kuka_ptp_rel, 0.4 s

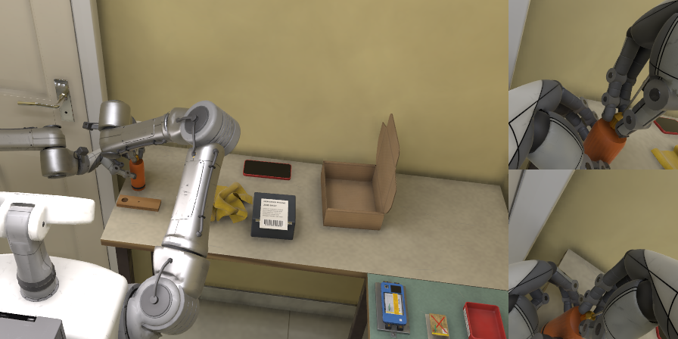R joints 118 33 -111 99 80 -62 99, 697 8 123, -4 -8 -100, 99 -12 -3, 5, tips 17 38 134, 27 59 135, 6 59 136, -11 47 60. L joints 86 56 -92 93 -127 7 -64, 697 16 70, 3 -87 -50, -100 -3 -1, 33, tips 15 -26 134, 26 -76 135, 6 -75 135, -11 -47 60. Torso joints 552. Base. Camera -602 -423 1241, 76 5 -65, 12 -99 6

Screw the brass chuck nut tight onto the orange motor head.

R: PTP_REL {A1 -6.06, A2 7.55, A3 6.63, A4 -1.86, A5 11.80, A6 18.31, A7 -52.79}
R: GRIP(0.0)
L: PTP_REL {A1 0.25, A2 0.09, A3 -0.18, A4 0.07, A5 0.15, A6 -0.05, A7 0.04}
L: GRIP(18.5)
SET_torso({t1 -1.4})
